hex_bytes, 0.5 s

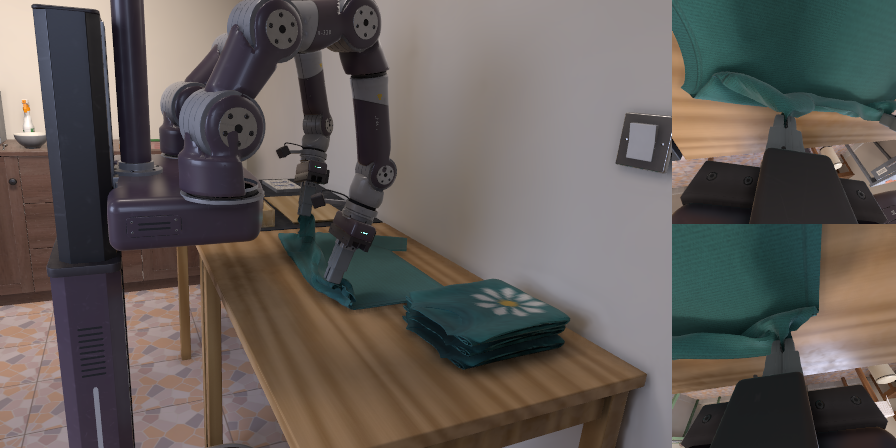R 15 381 942, -32 94 -13, 39 0 -92, 4. L -63 329 1235, -10 93 -35, 41 -28 -87, 3. Base. Camera 437, 1 28 96, 100 -5 0

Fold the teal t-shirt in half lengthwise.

8297FC8087FE7A9802EF18567E08247E37C186AFFF800800800
